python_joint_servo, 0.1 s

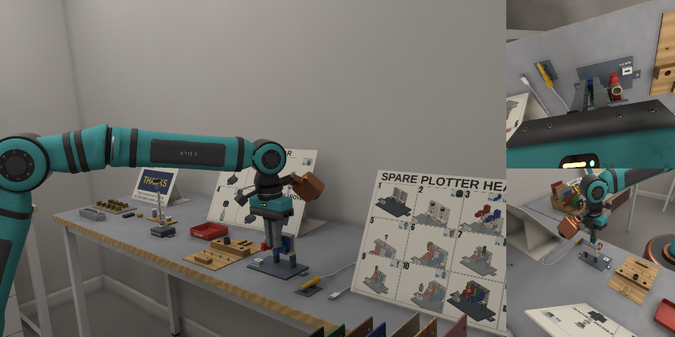R joints 14 18 82 0 79 -31, 818 -181 95, 2 0 -100, -29 96 0, 11. Camera 286 -1141 491, 45 88 -18, 88 -46 -8
arm.servo_j([0.237, 0.307, 1.438, 0.007, 1.373, -0.533])
arm.gripper.move(0.011)

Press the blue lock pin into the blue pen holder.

arm.servo_j([0.236, 0.307, 1.439, 0.006, 1.372, -0.532])
arm.gripper.move(0.000)
